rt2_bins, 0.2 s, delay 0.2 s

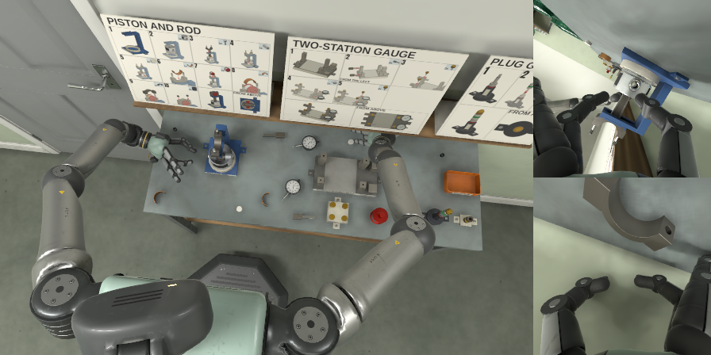R 744 -510 60, 66 -23 -71, -12 91 -40, 30, tips 0 -25 129, 23 100 131, 0 23 131, -23 103 129. L 556 172 77, -15 -94 -31, 91 -1 -41, 36, tips 0 27 145, 23 -103 129, 0 -26 146, -23 -103 129. Base. Camera 165 -145 1307, 27 3 -96, 12 -99 0

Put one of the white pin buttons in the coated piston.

0 127 132 130 129 127 128 194 128 128 128 128 128 128 128 128 128 128 128 128 128 128 128 128 128 128 182 128 128 128 128 128 128 128 128 128 128 128 128 128 128 128
